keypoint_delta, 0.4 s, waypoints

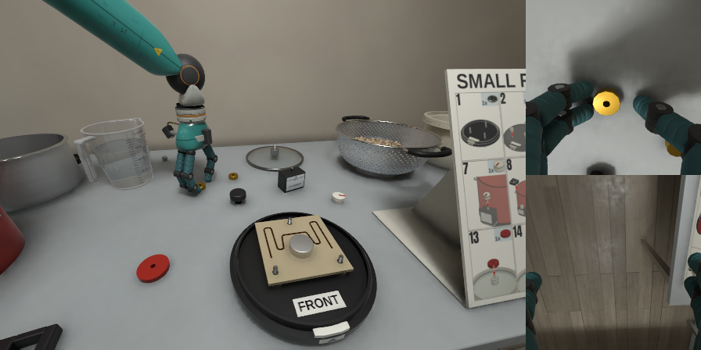R 499 -27 -41, 0 100 0, -16 0 99, 126, tips 0 -75 146, 12 74 147, -12 74 147. L -152 255 430, -1 100 -4, 41 4 91, 35, tips 0 27 145, 12 -26 147, -12 -25 146. Base. Head 36 29. Camera 272, 0 48 88, 100 0 0

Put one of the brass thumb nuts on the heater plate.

R500500500 L499501498498500495501500503t500497501i500505500m500503501 E500500
